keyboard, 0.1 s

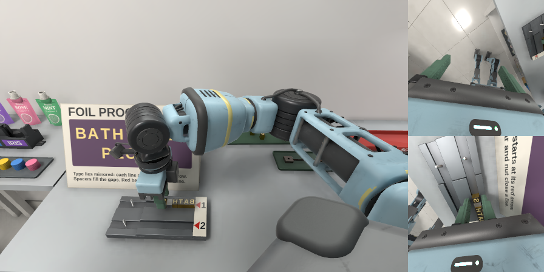R -101 400 270, 0 100 -1, 4 1 100, 26. L -317 144 -35, 0 100 -1, 76 0 65, 110. Base. Head -40 38. Camera 1250, 0 61 79, 100 0 0

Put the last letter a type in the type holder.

R> d13 r8 w3 e5
